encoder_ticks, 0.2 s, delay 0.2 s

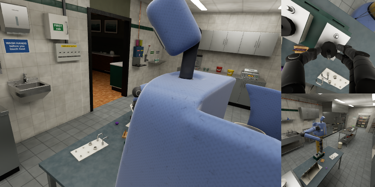R joints 92 65 -114 118 -70 -10 17, 591 -421 171, 0 0 -100, -56 83 0, 44, tips 0 -33 176, 15 33 178, -15 34 178. Torso joints 901. Base. Camera -133 421 921, 60 -72 -34, -75 -66 8
3095,2787,754,3394,1249,1935,2245,44,0,-33,176,15,33,178,-15,34,178,901,0,0,2048

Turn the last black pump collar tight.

3072,2791,782,3393,1236,1933,2758,30,0,-17,171,15,20,175,-15,20,175,901,0,0,2048
